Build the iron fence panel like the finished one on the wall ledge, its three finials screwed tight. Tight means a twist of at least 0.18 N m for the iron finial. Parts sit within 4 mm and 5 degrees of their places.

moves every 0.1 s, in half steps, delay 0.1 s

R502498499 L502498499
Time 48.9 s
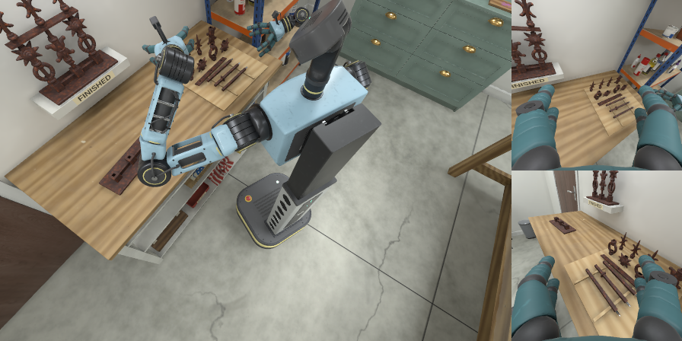C565 R510688499412536469464492593112t519434631i519566631m481566631r481434631e601705463 L441631411469542585588479543112t519566631i519434631m481434631r481566631e434670327

B500500502
B500501509
B499503518
L501500496 B499504527
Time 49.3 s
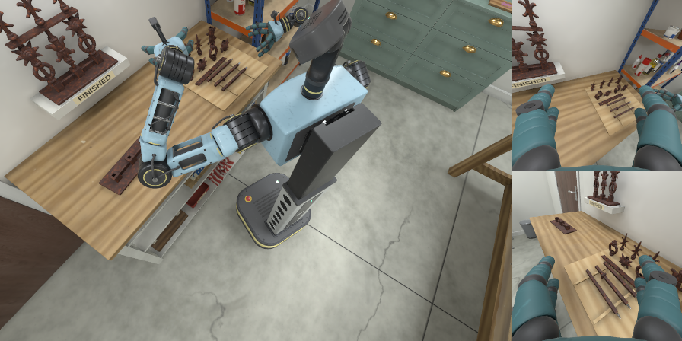C565 R507688497413536467462493592112t519434631i519566631m481566631r481434631e598705464 L440631409466542584587480545112t519566631i519434631m481434631r481566631e435670323

B499505535
B498506544
B497507551
B497508558
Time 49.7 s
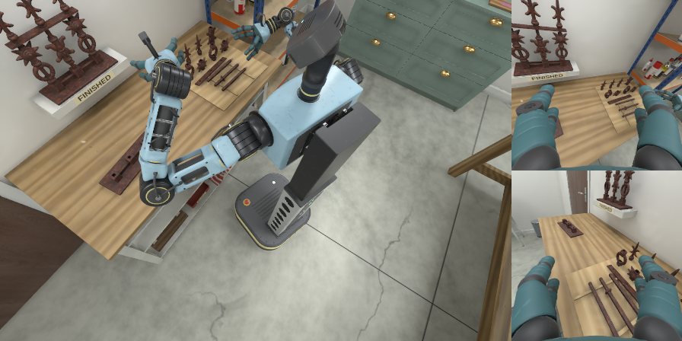C565 R489688488418536456451493587112t519434631i519566631m481566631r481434631e584705466 L434631391456542579580479556112t519566631i519434631m481434631r481566631e440670306

B498509564
B497509570
B497510574
B496511577
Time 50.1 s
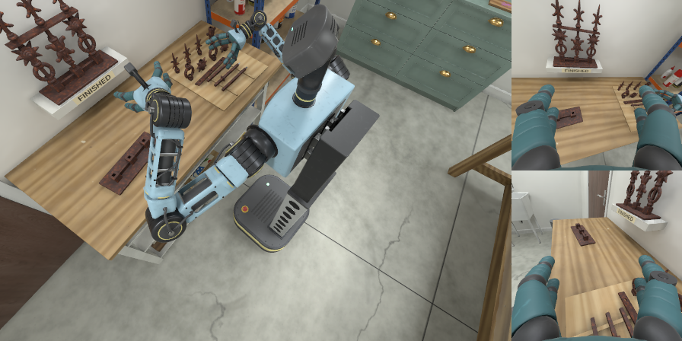C565 R463688468428536440434493575112t519434631i519566631m481566631r481434631e561705467 L429631362441542568567479571112t519566631i519434631m481434631r481566631e453670281

B496511580
B496511582
B497511583
B497511582
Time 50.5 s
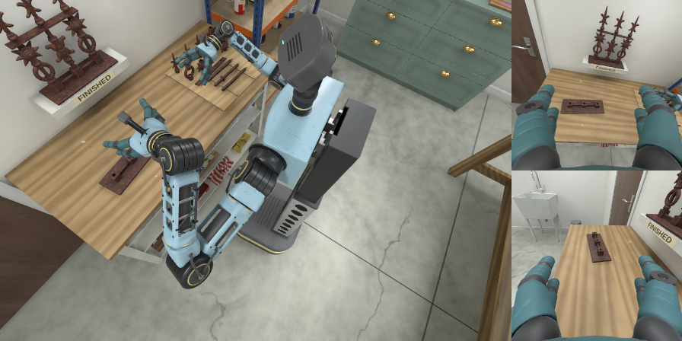C565 R439688438445536424418493556112t519434631i519566631m481566631r481434631e534705461 L432631327426542552548479585112t519566631i519434631m481434631r481566631e474670254

R502500501 B496511580
B496511578
B497510575
B497510571
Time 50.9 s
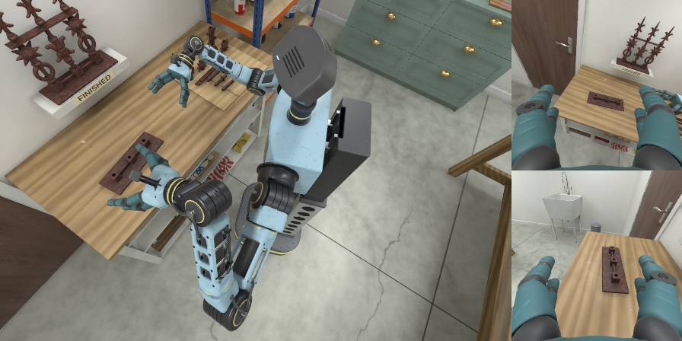C565 R423688404464536414407493535112t519434631i519566631m481566631r481434631e510705449 L442631295416542533527479594112t519566631i519434631m481434631r481566631e500670234

B497509565
B497508559
B498507552
B498506545
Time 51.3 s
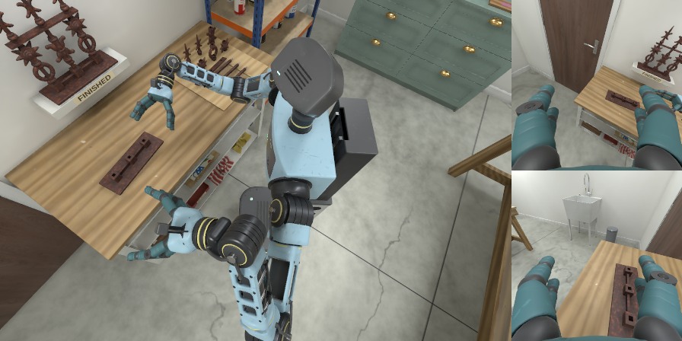C565 R416688377481536409402493518112t519434631i519566631m481566631r481434631e494705436 L455631272411542517509479597112t519566631i519434631m481434631r481566631e523670223

B498505537
B499504529
B500503520
B500502511
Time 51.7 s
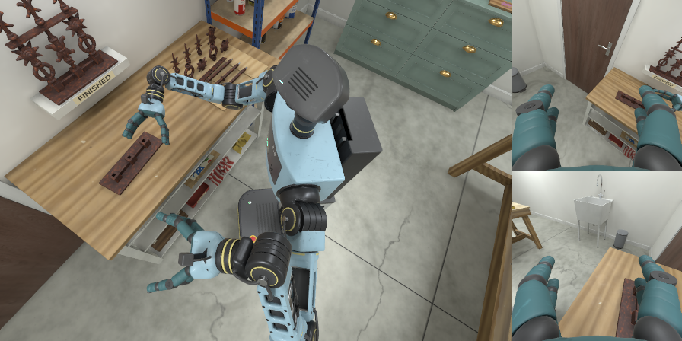C565 R415688362489536407401492509112t519434631i519566631m481566631r481434631e486705429 L463631262410542509500479598112t519566631i519434631m481434631r481566631e535670219

hold
hold
hold
hold
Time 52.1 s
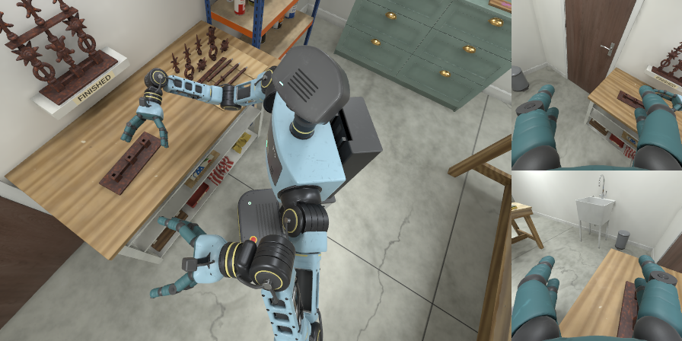C565 R415688362490536407401493508112t519434631i519566631m481566631r481434631e486705428 L463631262410542509500479598112t519566631i519434631m481434631r481566631e536670219

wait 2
R502502501 L502502501
R502512501e498512499 L503512503e500512500
R502528501e498530499 L503528503e500530500
R501548502e500546500 L503548503e500548500
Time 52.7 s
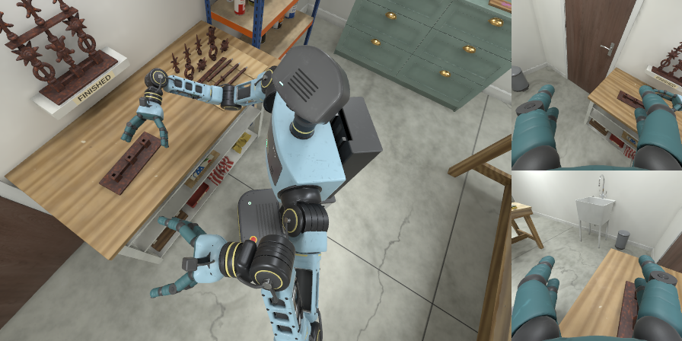C565 R415689362490536407401493508112t519434631i519566631m481566631r481434631e486706428 L463632262410542509500479598112t519566631i519434631m481434631r481566631e536672219

R501562502e502556499 L502564501e497568503
R501566502e504560499 L502566501e497572503
R502562501e502558499 L502562501e498566501
R502556501e500556500 L502556501e500556500
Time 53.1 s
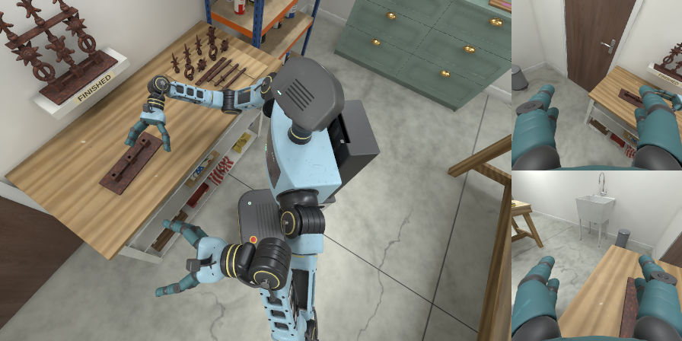C565 R414699362490536407401493508112t519434631i519566631m481566631r481434631e487715428 L463642262410542509500479598112t519566631i519434631m481434631r481566631e536682220

R504554501e498556499 L504554501e500554500
R504556501e498556499 L504556501e500556500
R502556501e498556499 L502556501e500556500
R502552501e498556499 L502552501e502550499
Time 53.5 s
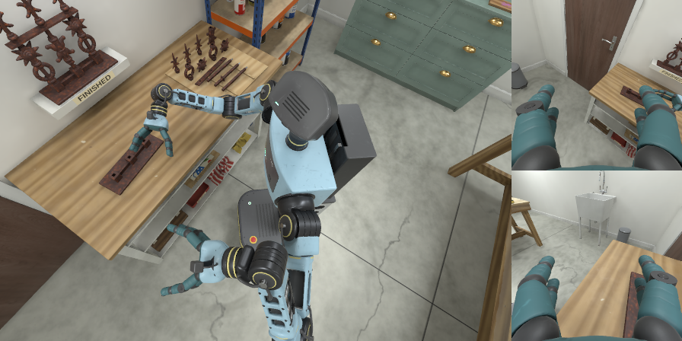C565 R415708362490536407401493508112t519434631i519566631m481566631r481434631e487724428 L463651262410542509500479598112t519566631i519434631m481434631r481566631e536691220

R501540502e494550498 L502540501e506534495
hold
hold
L503502503
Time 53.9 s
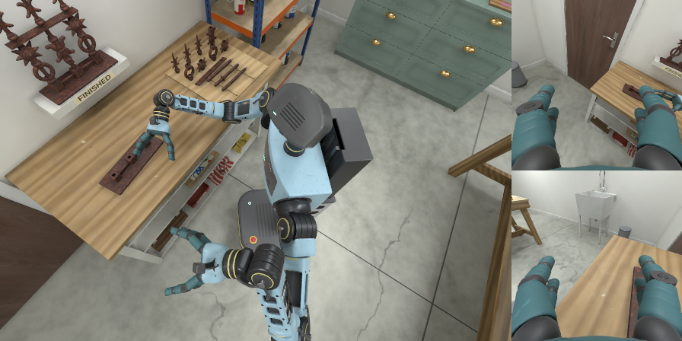C565 R415714362490536407401493508112t519434631i519566631m481566631r481434631e486730428 L463657261410543509500479598112t519566631i519434631m481434631r481566631e536695219

hold
hold
hold
R501498498
R499486489496502501500e494492507
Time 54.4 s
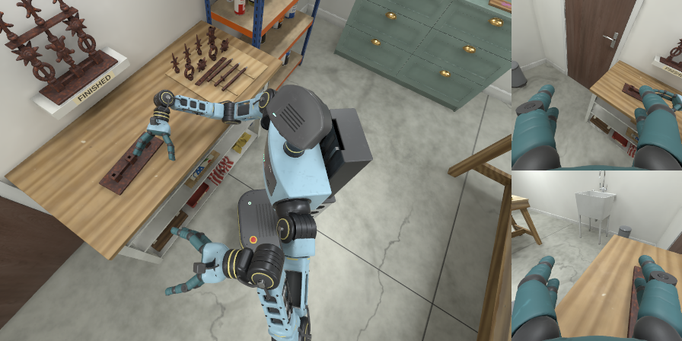C565 R415714362490536407401493508112t519434631i519566631m481566631r481434631e486730428 L463657262410542509500479598112t519566631i519434631m481434631r481566631e536696219

R494464471491502502500e486480513
R489440451485506502500e476466524
R484420433477510500500e470450533
R480410425470514495500e466434544
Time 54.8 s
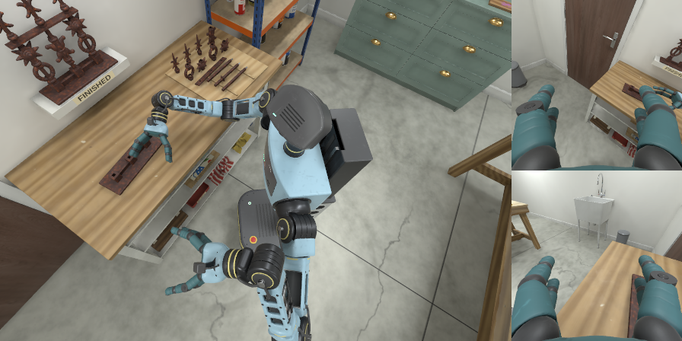C565 R413706355487530405401493511112t519434631i519566631m481566631r481434631e483726431 L463657262410542509500479598112t519566631i519434631m481434631r481566631e536696219

R473408428465522486500e468418553
R460418443459532476500e474406561
R441434474454546466500e484400568
R415458519450560456500e498396572
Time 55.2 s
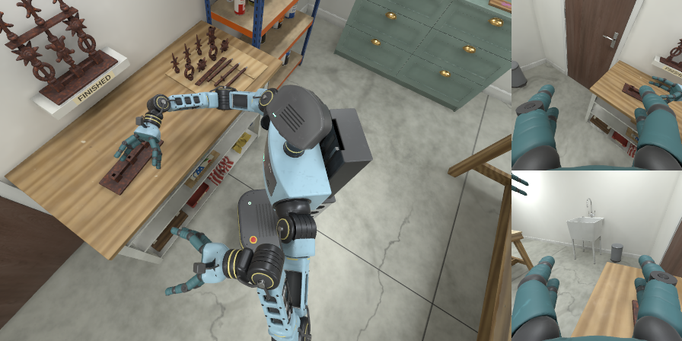C565 R407693344476513404403506525112t519434631i519566631m481566631r481434631e478712440 L463657261410542509500479598112t519566631i519434631m481434631r481566631e536696219

R391484575447576451500e512398574
R372506634448590450500e526402574
R366526688447600451500e536414569
R377538729450604456500e544426563
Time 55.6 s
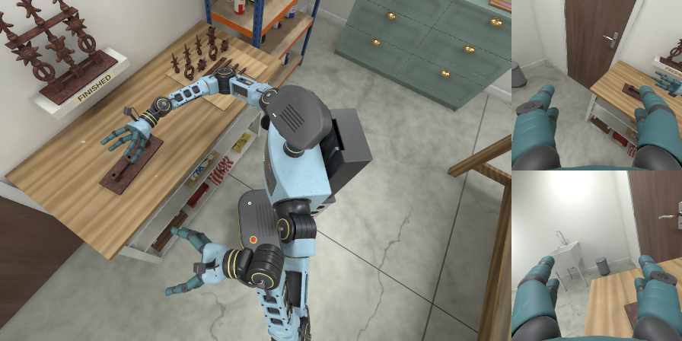C565 R388691359439500421427540556112t519434631i519566631m481566631r481434631e481697451 L463657262410542509500479598112t519566631i519434631m481434631r481566631e536696219

R401546746454602466500e548438556
R430548742460594472500e547448547
R458546711468580480500e538464534
R478534660477560487500e527476522
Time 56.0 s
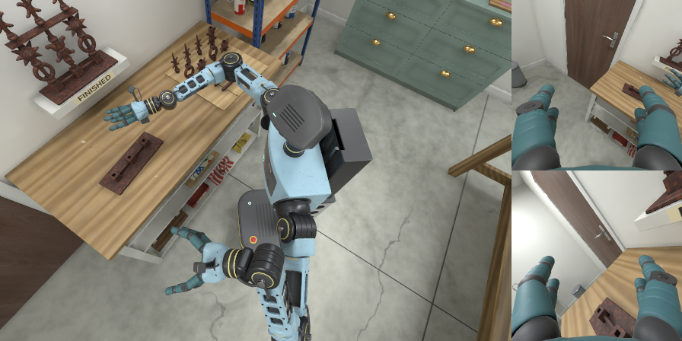C565 R374698396408499460469564570112t519434631i519566631m481566631r481434631e488689459 L463657262410542509500479598112t519566631i519434631m481434631r481566631e536696219

R492522600488538492500
hold
hold
hold
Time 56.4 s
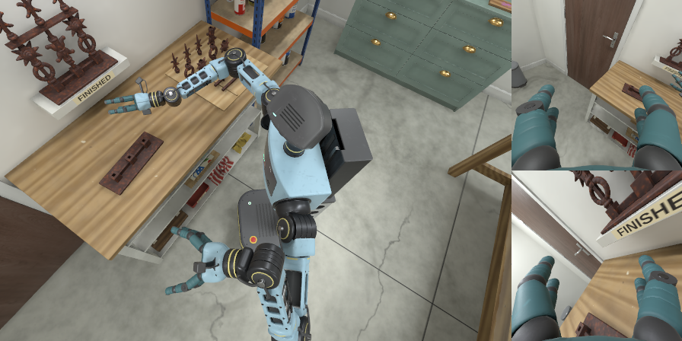C565 R372701409403500475482569570112t519434631i519566631m481566631r481434631e490687461 L463657262410542509500479598112t519566631i519434631m481434631r481566631e536696219

R501500502
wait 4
R504498501
hold
hold
hold
R504498501498502499500t500501500i500499500m500499500r500501500 L501502498
R513500512495506494500t500505500i500495500m500495500r500505500 L494516486501500498500
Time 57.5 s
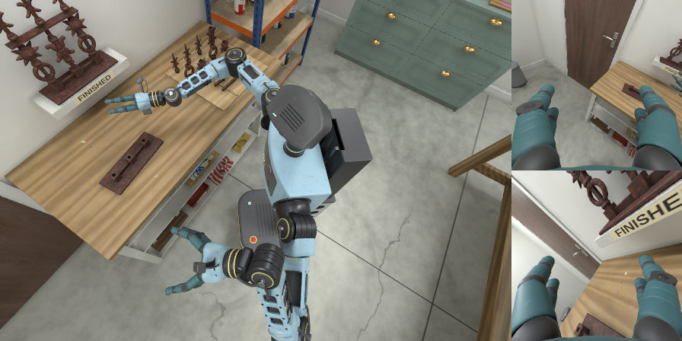C565 R372701409403500476483569570112t519434631i519566631m481566631r481434631e491687461 L463657262410542509500479598112t519566631i519434631m481434631r481566631e536696219

R528502527493512490500t500511500i500489500m500489500r500511500 L482536470
R545504546489520482500t500512500i500489500m500489500r500511500 L467564449504500495500
R559508563484528475500t500511500i500489500m500489500r500511500 L454590430504498493500
R573512578480536467500t500511500i500489500m500489500r500511500 L441618410507496490500
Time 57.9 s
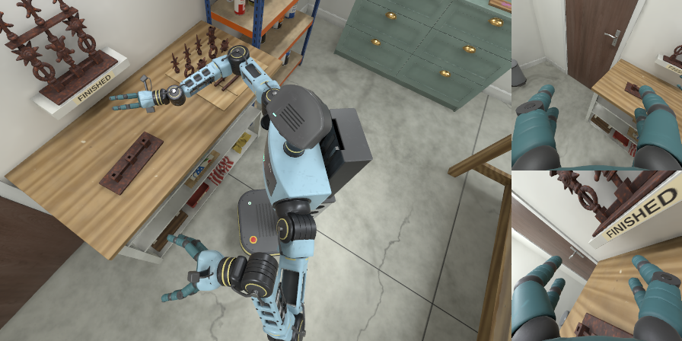C565 R378701415401507485495574567090t519448631i519554631m481554632r481446632e496685464 L458665255411544510500478598112t519566631i519434631m481434631r481566631e534707223

R583516587478540462500t500511500i500489500m500489500r500511500 L433640393507494490500
R594518594474544459500t500511500i500489500m500489500r500511500 L428658381508490488500e537600561
R599520597472544459500t500511500i500489500m500489500r500511500 L429670377508488486500
R605520599472544459500t500511500i500489500m500489500r500511500 L435678379510484486500
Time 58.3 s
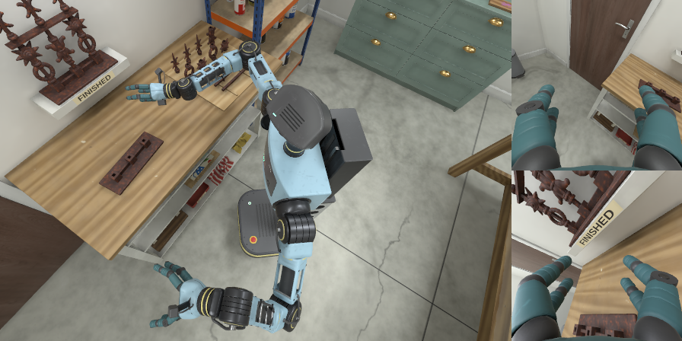C565 R391704430403526505524580555063t519461631i519541632m481541632r481459632e508683469 L447688238413549510495473596112t519566631i519434631m481434631r481566631e538724232

R608520600472544459500t500512500i500489500m500489500r500511500 L441684381510480486500
R614520602472544459500t500512500i500489500m500489500r500511500 L452690386512476489500
R618520603470544460500t500511499i500488499m500488499r500512499 L463696391512472489500
R620518602469544462500t500506499i500488499m500489499r500511499e593512502 L480702398513466491500
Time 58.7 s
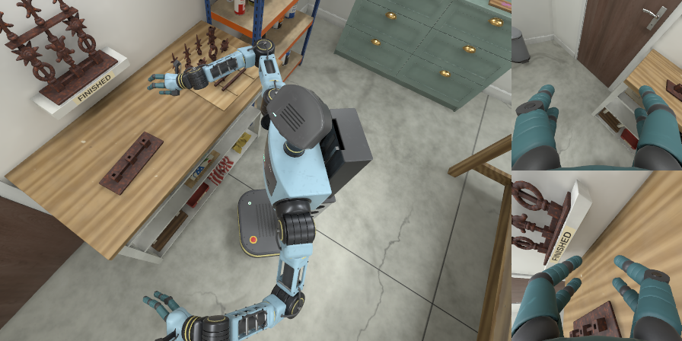C565 R408708446415548521552579533036t519476631i519528632m481528632r481472632e522682472 L438717220416554504484467593112t519566631i519434631m481434631r481566631e542732240

R623518600471542463500t500504500i500494500m500494500r500506500 L494706407515460492500e524544555
R625520599471540463500t500500501i500498500m500498500r500502500 L515710419514454494500
R627520595471538463500t500505499i500493498m500493498r500507498 L534712433516450494500
R628520596471536464500t500501500i500499500m500499500r500501500 L557710448518444497500
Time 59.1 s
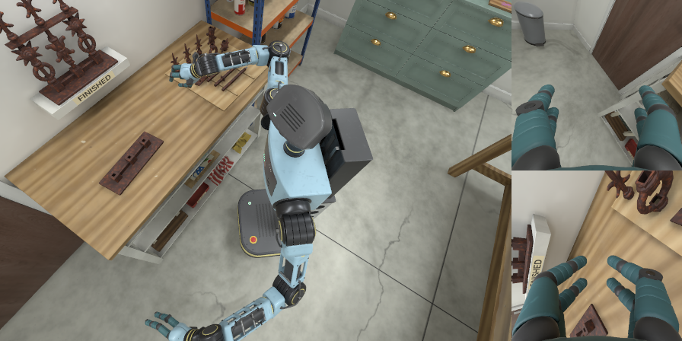C565 R428712462431567529571570508025t519480631i519521631m481521631r481479631e537685472 L438749206419557491463460584112t519566631i519434631m481434631r481566631e546740249

R629520594470534466500t500505498i500492498m500492498r500508498e585512481 L576708462519440499500
R631522592472534467500t500499501i500501501m500501501r500499501e581512478 L595704475518438501500
R635524589470532466500e574512476 L610698488520434504500
R636526585471532464500t500497501e567508476 L622690502519432506500
